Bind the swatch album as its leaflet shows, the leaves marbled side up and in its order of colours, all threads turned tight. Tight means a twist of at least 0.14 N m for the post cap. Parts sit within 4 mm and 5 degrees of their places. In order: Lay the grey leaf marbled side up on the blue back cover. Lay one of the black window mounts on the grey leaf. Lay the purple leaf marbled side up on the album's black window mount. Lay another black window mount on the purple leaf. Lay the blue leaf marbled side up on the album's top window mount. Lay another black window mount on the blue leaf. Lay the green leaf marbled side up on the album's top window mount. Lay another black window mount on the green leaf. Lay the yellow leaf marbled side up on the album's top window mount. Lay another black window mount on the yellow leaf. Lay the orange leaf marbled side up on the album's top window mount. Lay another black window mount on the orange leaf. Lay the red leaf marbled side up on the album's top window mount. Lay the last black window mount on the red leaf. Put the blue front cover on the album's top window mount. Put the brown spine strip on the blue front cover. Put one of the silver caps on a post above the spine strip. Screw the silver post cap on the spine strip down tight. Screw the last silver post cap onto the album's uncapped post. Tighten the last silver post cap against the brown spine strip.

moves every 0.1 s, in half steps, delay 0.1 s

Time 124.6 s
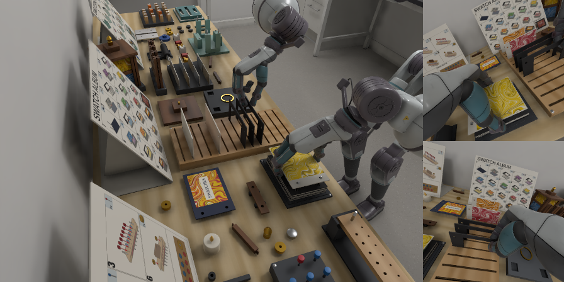C543 R530636444500595469400497492000t521545653i524571654m509554593e558592579 L559646387497599515596499528097t521503653i529384655m506386655e693626363

L500512498506498501500t501490502m500501500
Rt500504500i500497500 L500512498508498502500t501488501i500511501
Rt500499500i500499500 L500510500t501483501i499514501m500502500
Rt501505498i501495498m500500499 L500506500502500500500t501482501i499515501m500503500
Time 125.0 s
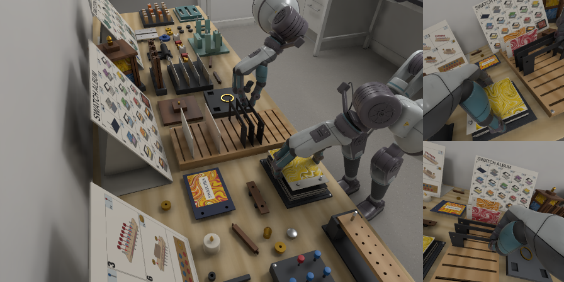C543 R530636444500595469400497492000t521548653i524569655m509554593e558592579 L559649387496598519596499529097t521502653i530383655m506386655e694628364

Rt501512496i502488496m500499496 Lt501484502i499512501
Rt502517494i503484494 Lt501486501i500510501m500502500
Rm500500496 Lt501488501i500509501m500501500
Rt502516494m500500496 Lt501491501i500507501
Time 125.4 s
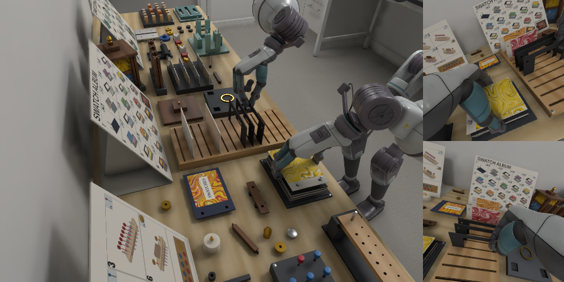C543 R530636444500595469400497492000t521550652i525567654m509554589e558592579 L559649387495598519596499529097t521502653i530383655m506387654e695628364

Rm500500496 Lt500497501i500503501m500501500
Ri502485494m500500496 Lt500500501i499500500m500500501
Rm500500496 Lt500501500m500499500
Li500499500
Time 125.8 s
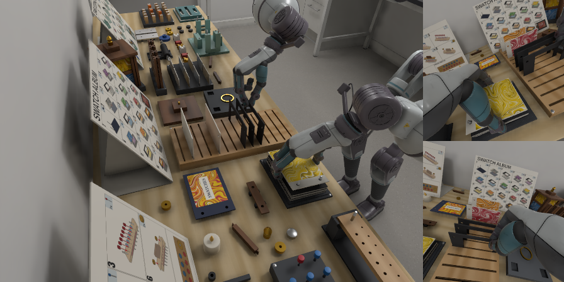C543 R530636444499595469400497492000t521550652i525567654m509554583e558592579 L559649387496598519596499529100t521504653i529382654m506386655e695628364

Rm500500496 Lm500499500
Lt500502500i500498500m500497500
Lt500506500i500494500m500491500
Rm500502499 Lt501509499i500491500m500484500
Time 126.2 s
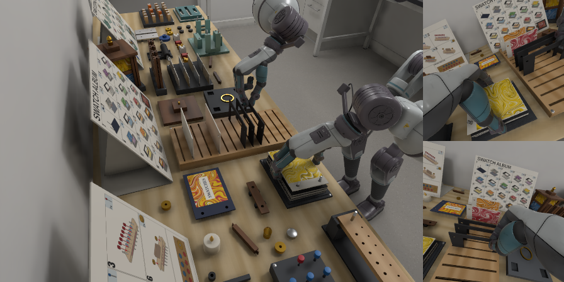C543 R530636444500595469400497492000t521550652i525567654m509554580e558592579 L559649387496598519596499529107t521507653i529378655m506381655e695628364

Lt501510497i501491498m500485499
Lt501510495i500492496m500489497
Lt500510494i500487494m500491495
Li500490495
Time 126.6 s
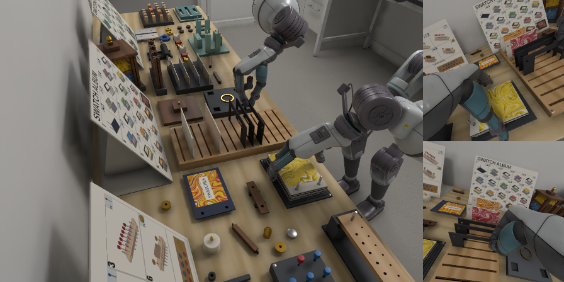C543 R530636444499595469400497492000t521550652i525567654m509556579e558592579 L559649387496598519596498529119t522521648i529369653m506364652e695628364

Lt500502498i501492495
Lt500499500
Li500497497
hold
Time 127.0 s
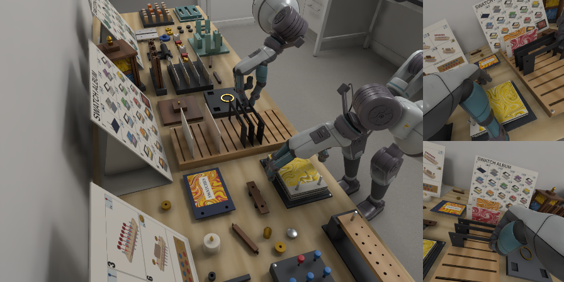C543 R530636444500595469400497492000t521550652i525567654m509556579e558592579 L559649387496598519596498529119t521522647i530362648m506361649e695628364

Lt500501500
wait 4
R500498500
R498478500500500498500e496482499
R498452500e493470496 L500496500
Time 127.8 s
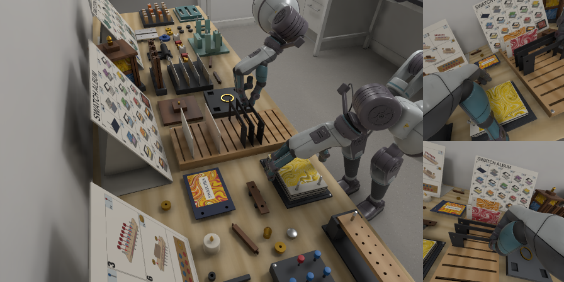C543 R530634444500595469400498492000t521550652i525567654m509556579e558591579 L559649387496598519596498529119t521523647i530361648m506361649e695628364

R496426499500500498500e491462494 L502472500500500502500
R498412500501500496500e491458492 L502446500497500504500
R498398500e490448488 L504432501493498515500
R498398498502500498500e491450486 L506438503487498526500
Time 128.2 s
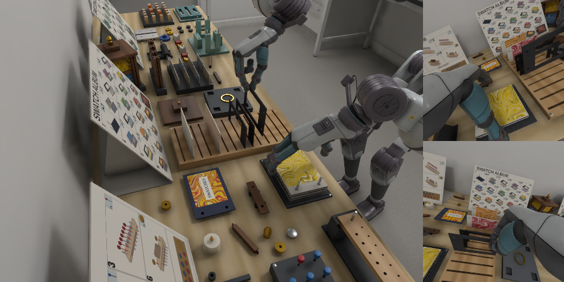C543 R530616444502595469400499492000t521550652i525567654m509556579e556581578 L559639387491598516595504529119t521523647i530361648m506361649e695625362

R491414482504500489500e489456463 L507446504484498531500
R481438462506500479500 L507450504483496533500
R472476446508502471500 L506458503483496533500
R467500439509502467500 L504458501483496533500
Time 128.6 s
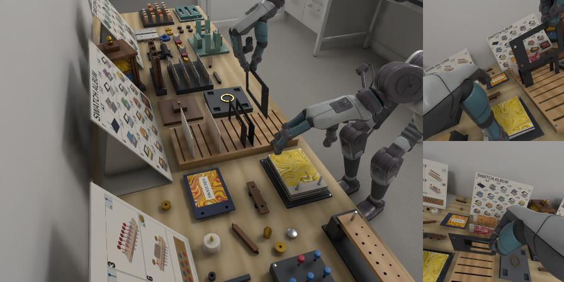C543 R527602437515595473401514493000t521550652i525567654m509556579e554574566 L559627387467594503590531529119t521523647i530361648m506361649e704627361

R468512437511502465500 L506458503483496533500e540516504
R468512437511502465500 L506458503481496535500
R470510435509502465500 L506456503481498535500
R475512432509502467500 L506460503483498533500
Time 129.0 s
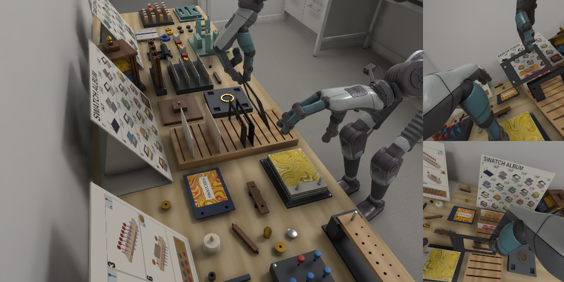C543 R521605423541589480409541496000t521550652i525567654m509556579e554573544 L559617387444582490579556525119t521523647i530361648m506361649e711631363

R503512421507502475500e518486396 L502462502483496533500
R534512411503502484500e521488404 L497468504483496535500
R551508414501502494500 L478486510484496531500
R557506428 L457506514485496526500
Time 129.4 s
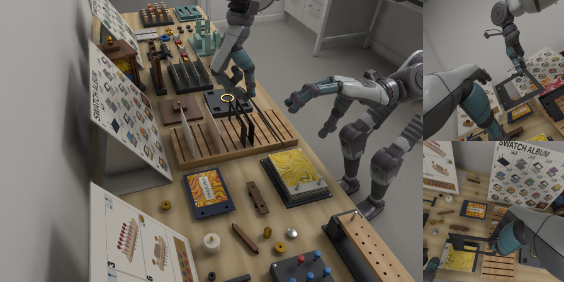C543 R527607405554583483416554499000t521550652i525567654m509556579e559571522 L557609387427565479562576519119t521523647i530361648m506361649e713641371

R542504451 L453518513490498518500
R522504472500500502500 L466518510496500511500
R511502486 L481512504
L493506503
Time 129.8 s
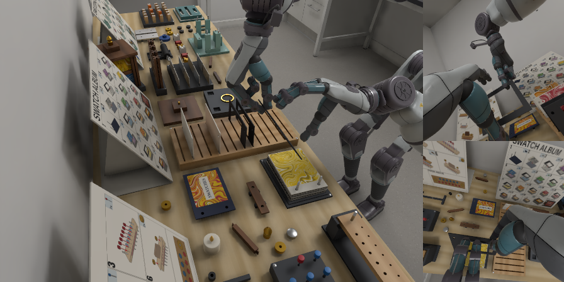C543 R533608397553583483416554499000t521550652i525567654m509556579e561571516 L549612389422557475555582516119t521523647i530361648m506361649e708650379

R502498498
hold
L498500500
hold
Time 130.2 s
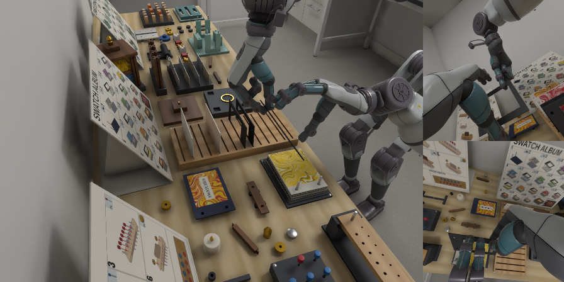C543 R534607397553583483415553499000t521550652i525567654m509556579e561571516 L549612389421557475554582516119t521523647i530361648m506361649e708650380

Rt504515495
hold
L493506496t500496502i500503502m500504502
L475518491t500493504i500507504m500507504
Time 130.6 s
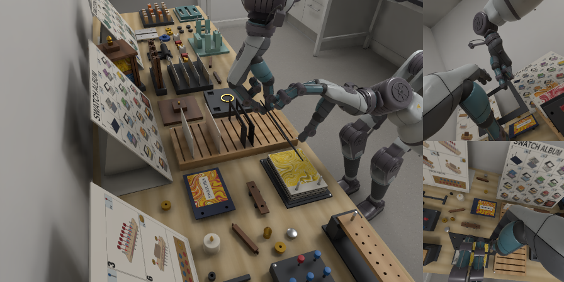C543 R534607397553583483415553499000t522550652i525567654m509556579e561571516 L549613389421557475554582516119t522522647i530362649m506362650e708650380

L468522488t500490505i500509505m500510504
L477518491t500489505i500510505m500510503e485504505
L489510496502498500500t500490503i500511503m500511502e493502503
Lt500491501i500511501m500510500e498502502
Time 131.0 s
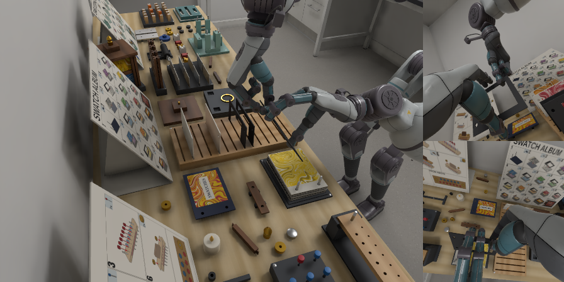C543 R534608397553583483415553499000t522550652i525567654m509556579e561571516 L543617387422557475554582517115t521510653i529375655m506374654e704652381

Lt500493500i500509500m500505500
Lt500501500m500505500
Lt500497501i500496500m500501501
Lt500489502i500500501m500503500
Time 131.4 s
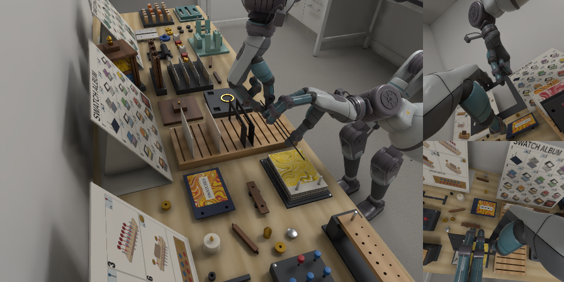C543 R534607397553583483415553499000t522550652i525567654m509556579e561571516 L544616387422557475554582517104t521506653i529381655m506382655e704652382

Lt501481502i500506502m500505500
Lt501481502i500510502m500506500
Lt501482501i500510501m500507500
hold
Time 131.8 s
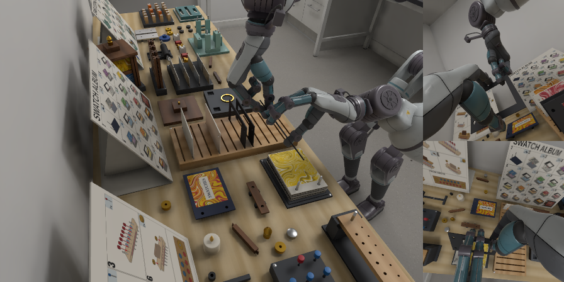C543 R534607397553583483415553499000t522550652i525567654m509556579e561571516 L544616387422557475554582517099t521501654i530381656m506383655e704652381

hold
Rt501509497i501491497
Rt500501500i500499500 Lm500505500
Rt500499500i500501500
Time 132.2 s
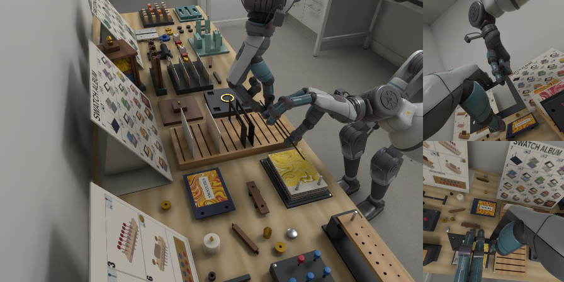C543 R534607397553583483415553499000t521549653i525568655m509556579e561571516 L544616387422557475554582517098t520501654i530382656m506383655e704652381

hold
Rt501499500i500500499
L500500500500500500500
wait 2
R493492503 L507508497500500498500
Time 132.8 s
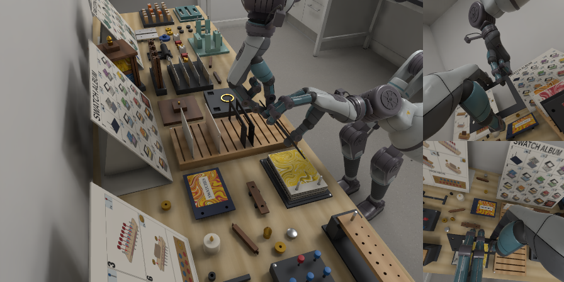C543 R534607397553583483415553499000t522547653i525569654m509556579e561571516 L544616387421557475554582517098t521500654i530381655m506383655e705651381

R478476510500500502500t500500499 L517522495501500494500
R457474522498500508500e493478517 L524530494505500487500
R436498536495498517500t500499500i500501501m500500502e485492544 L521524498511500478500
R423522548493498523500t500498501i500502501m500498505e482510562 L515518499512502470500
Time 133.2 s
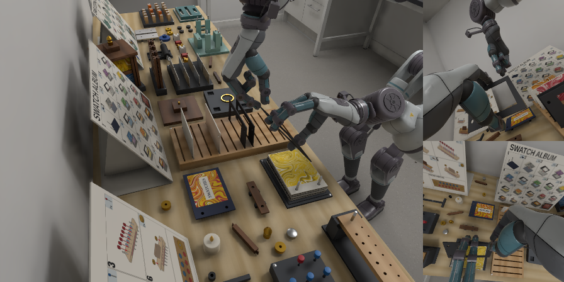C543 R527604400549585482413550498000t522547652i525569654m509556579e559568520 L548621386426563477560578519097t521500654i530381655m506384655e708648377

R418532553493500525500m500496507e482518570 L510518500513502464500
R419534551493500525500i500501500m500500506e485518568 L512516500515500464500
R421532550493498527500t500499500m500501508 L513516498515502466500
R423530550493498527500 L513516498513502466500
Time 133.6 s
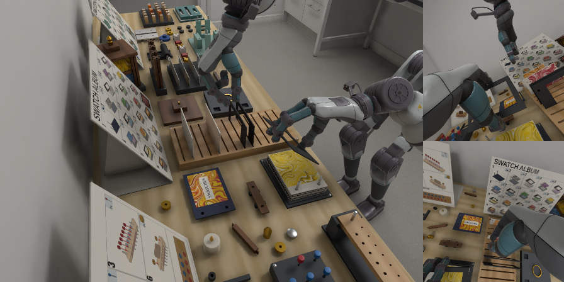C543 R508611411533592478406532495000t522545653i525571655m509554587e556572534 L551626387444581485577558526097t521500654i530381655m506384655e705636368

R423532550491500527500m500500504 L513516498513502466500
R421532550491500527500 L512518500515502466500
R421534552493500527500e495520558 L511518498515500466500
R430536545493500525500m500500501e498520553 L511518498513500466500
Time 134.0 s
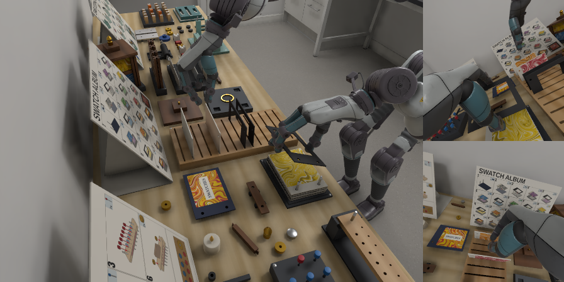C543 R490618422514595473401513493000t522545653i525571655m509554592e554577547 L555631387465594495589535530097t521500654i530381655m506384655e699629364

R444546536494500519500e501528539 L513518498513502466500
R463546523495500513500e503528527 L511520498512502468500
R484536509e502518513 L509526498512500472500
R496524501 L506528499508500479500
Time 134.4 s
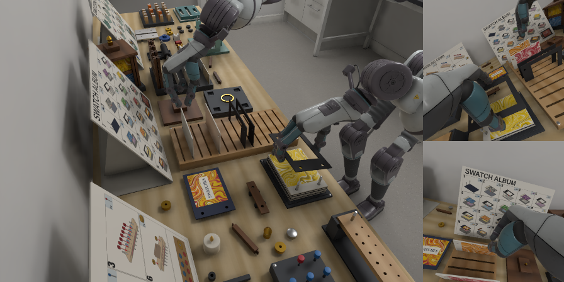C543 R479627429502595470400500492000t522545653i525571655m509554593e554582552 L558636387489599504595509531097t521500654i530381655m506384655e692625363

R500512500 L504526499504500489500
L502520498
L500512500
hold
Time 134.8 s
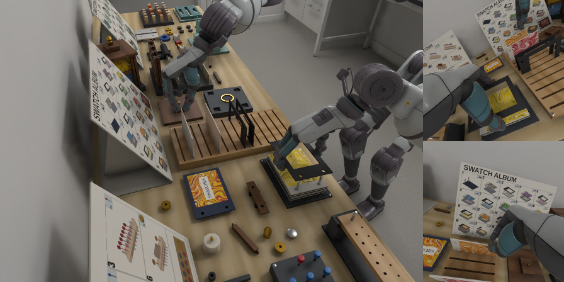C543 R479629428502595470400500492000t522545653i525571655m509554593e554583553 L559641387496600507595501531097t521500654i530381655m506384655e691625363

hold
hold
R500514500 L500510498508500502500
R502524500500498502500 L502520498514500503500
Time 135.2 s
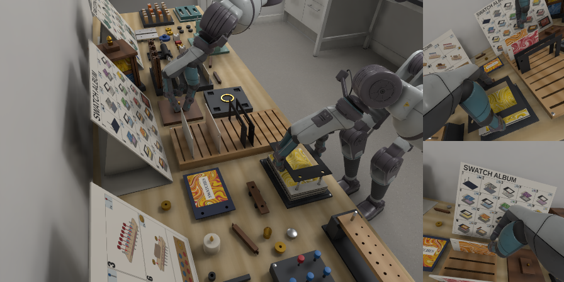C543 R479630429502595470400500492000t522545653i525571655m509554593e555583553 L559642387496599509595501531097t521500654i530381655m506384655e692626364

R502528500 L502520498512500502500
R500522500 L500510498
R498518500 L498506500
R498514500 L498502502
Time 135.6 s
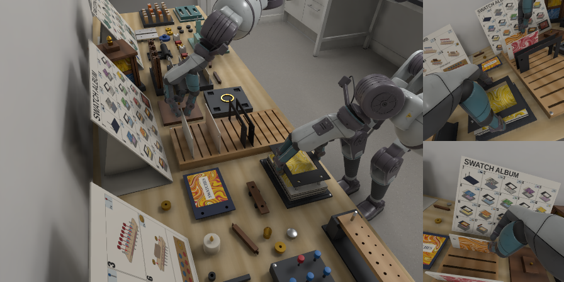C543 R479635429502595470400499491000t522545653i525571655m509554593e555586553 L559645387495599515595500531097t521500654i530381655m506384655e694628364

L498502500
R500502500500502498500 L500502498
L502500498
R500500500500500500500 L504500501
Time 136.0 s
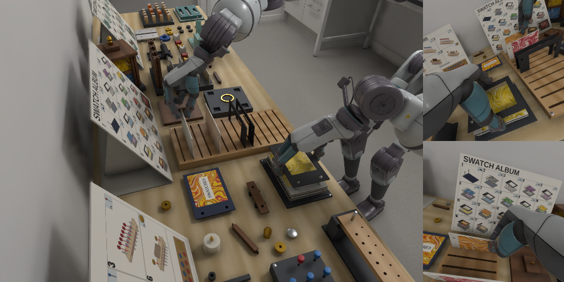C543 R479636429502595470400500492000t522545653i525571655m509554593e555587552 L559645387495599515595500531097t521500654i530381655m506384655e694628364

hold
L499502504
L498506502
L498510500
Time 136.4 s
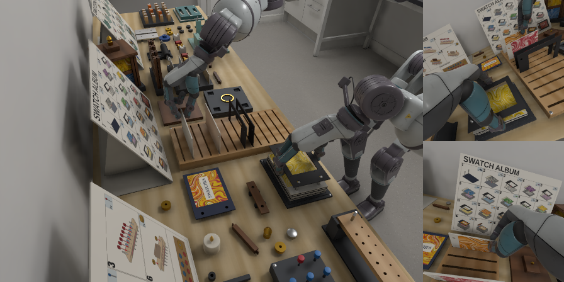C543 R479636429502595470400499492000t522545653i525571655m509554593e555587553 L559646387495599514595500531097t521500654i530381655m506384655e694628364

L500508498
hold
hold
hold
Rt500501500i500499500 L500506500502500500500
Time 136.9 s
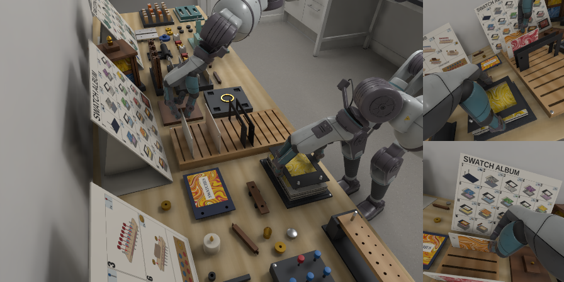C543 R479636429502595470400499492000t522545653i525571655m509554593e555587553 L559647387495599515595501531097t521500654i530381655m506385655e694628364

Rt500504500i500496500 L500510498504500501500
L500508498
Rt500504500i501496500
Rt500502499i500497499
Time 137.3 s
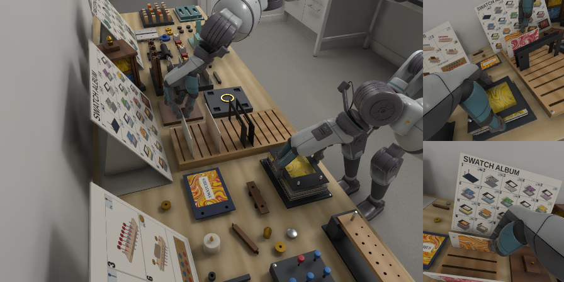C543 R479636429502595470400499492000t522547653i525568655m509554593e555587553 L559648387494599516595500531097t521500654i530381655m506385655e695629365

Rt501508497i502491497m500500497
Rt502515495i503485494m500499496
Rt502517494i503484493m500499496
Ri502484493m500500496 Lt501492501i499505501m500502500
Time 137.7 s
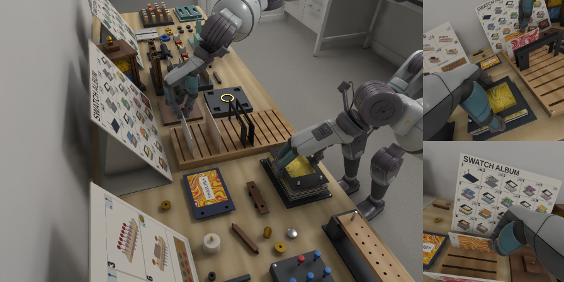C543 R479636429502595470400499492000t522549653i526566654m509553589e555587553 L559648387494599516595501531097t521500654i530381655m506385654e695629365

Rm500500496 Lt500499500i500501500m500500501
Rm500500496 Lt500501500i500499500m500499500
Ri503484494m500500496
Lt500500501i500499500m500499499
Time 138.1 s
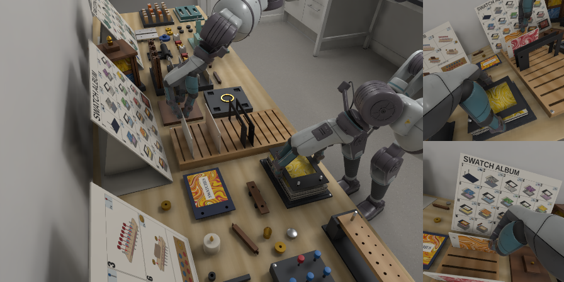C543 R479636429502595470400499492000t521549652i525566654m509554584e555587553 L559648387494599516595501531101t521502654i530379655m506383655e695629365

Rm500500496 Lt500501500m500499500
Lt500504500i500497500m500494500
Lt501509498i500490498m500486500
Rm500502498 Lt501512497i500488496m500484499
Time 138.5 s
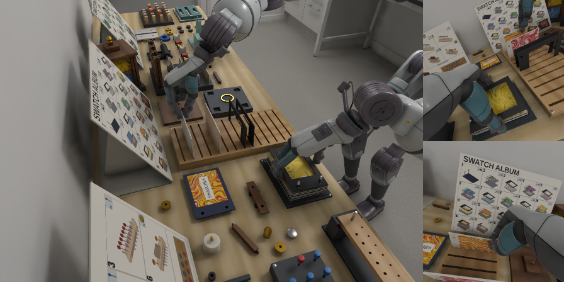C543 R479636429502595470400499492000t522549652i525566655m509554580e555587553 L559648387494599516595500531112t521507653i530373654m506376655e695629365

Lt501512496i500489495m500488497
Lt500513494i500489493m500491495
Li500490494
Lt500504497i500493495
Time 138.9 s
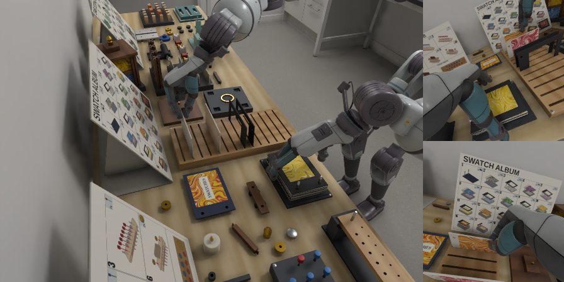C543 R479636429502595470400499492000t522549652i525566655m509556579e555587553 L559648387494599516595500531119t521522647i530361648m506362650e695629365

Li500500499
Li500502501
Lt501500500
Lt499500500
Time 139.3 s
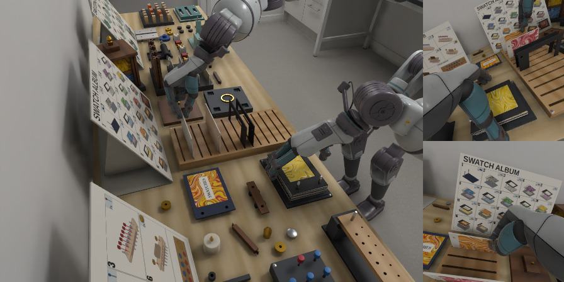C543 R479636429502595470400499492000t522549652i525566655m509556579e555587553 L559648387494599516595500531119t521523647i530361648m506361649e695629365

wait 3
R500486500
R500462500
R500434500e495466503 L500484500500500502500
R502414500e493454503 L502456500
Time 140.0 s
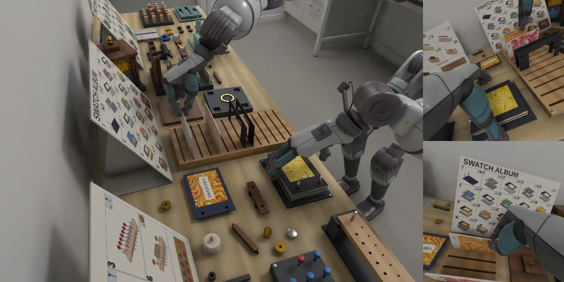C543 R479631429502595470400499492000t522549652i525566655m509556579e555583553 L559648387494599516595500531119t521523647i530361648m506361649e695629365

R502398502t503516494e494450499 L504438503496500509500t501500500e503478486
R502392502e495450495 L506436503489498522500
R515404495501500494500e496454487 L506440503484498529500
R542434484506500481500e499460473 L507450504484498531500
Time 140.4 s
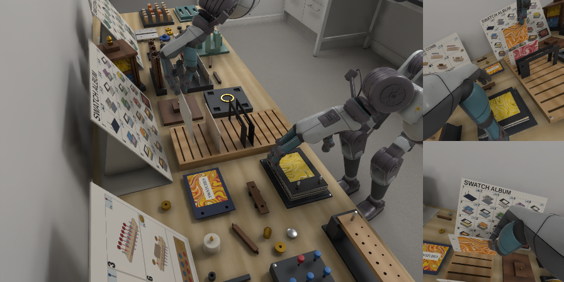C543 R479609429502595470400500492000t522549652i526566655m509556579e553573552 L559635387483598511594513532119t522523647i530361648m506361649e699626362

R562466473508500471500e501470462 L506456501483498533500
R576494468509502465500 L504458501483498533500
R581510469511502463500 L504456501483498533500
R583514469512502462500 L504458503483496533500
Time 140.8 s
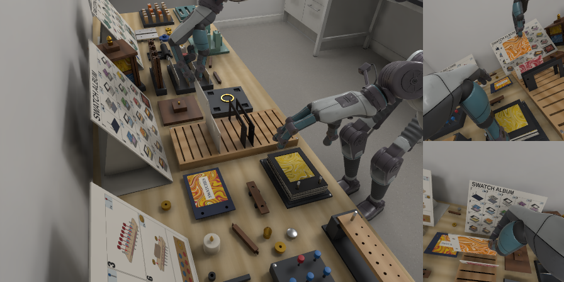C543 R494603424522594475403521494000t522549652i526566655m509556579e554569543 L560624387459591498587539530119t522523647i530361648m506361649e707629362

R584514468512502462500 L506458503481496535500
R587516464509500463500e508502447 L506458503481498535500
R587516452508500469500e511502443 L502460502483498533500
R584512437506500479500e514504438 L497462504483498533500
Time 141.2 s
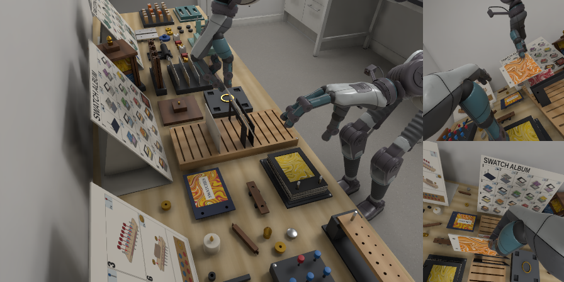C543 R516606415548585481413549497000t522549652i526566655m509556579e556570532 L560613387436575484571566523119t522523647i530361648m506361649e713635366

R577510428504500489500e517504436 L482480507484498531500
R568510426e518502440 L461502511486498528500
R551506439 L453516513490498520500
R532506459 L461520511493498513500
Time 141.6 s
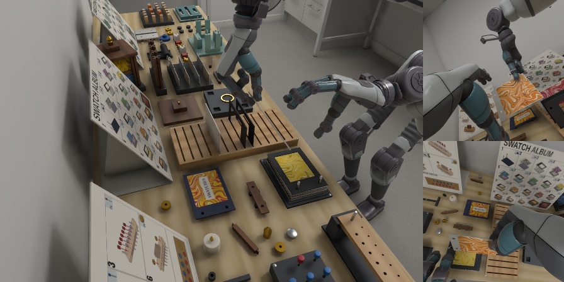C543 R531607400552583483415553498000t522549652i526566655m509556579e559570519 L553610389423559476557581517119t522523647i530361648m506361649e710647376

R518502479 L476514506496498507500
L489506504
R502498498
hold
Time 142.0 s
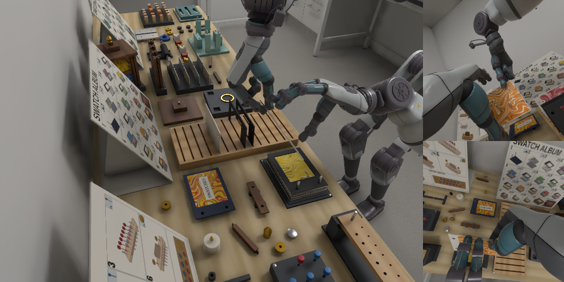C543 R534607397552583483415553498000t522549652i526566655m509556579e560570517 L549612389421556475554583516119t522523647i530361648m506361649e708651380

Rt504516494
hold
hold
L483514495500500502500t500497502i500504502m500504502
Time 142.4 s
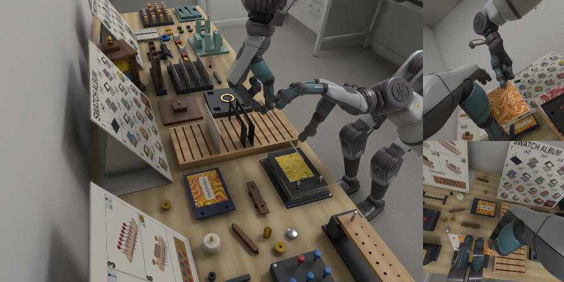C543 R534607397553583483415553498000t522549652i526566655m509556579e560570517 L549612389421556475554583516119t522523647i530361648m506361649e708651380

L469526492499500504500t500494504i500507504m500507504
L473524495499500504500t500491505i500510506m500510505
L484512497t500489505i500510505m500510503
L494504497500500502500t500489503i500511503m500511501
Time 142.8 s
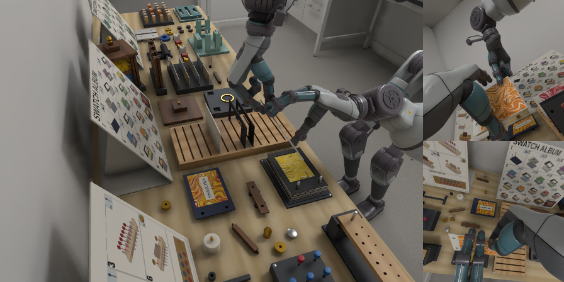C543 R534608397553583483415553498000t522549652i526566655m509556579e560570517 L544616388420555474552584516119t522516651i530369653m506369654e705654384

Lt500489501i500510501m500511500
R502500500 Lt500494500i500509500m500505500
Lt499495500i500503499m500505500
Lt500498500i500499500m500501500
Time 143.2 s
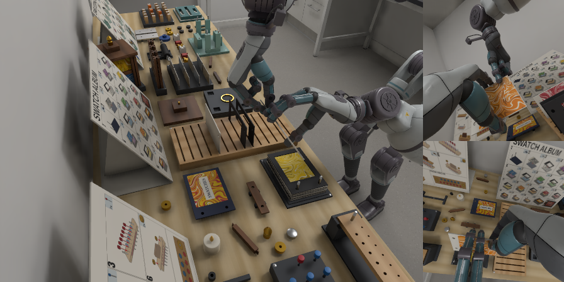C543 R534607397553583483415553498000t522549652i526566655m509556579e560570517 L544616388420554474552584516103t521505653i529382655m506381654e705655385

Lt500491502i500503501m500503501
Lt501484502i500509501m500505500
Lt501479502i500512501m500507500
hold
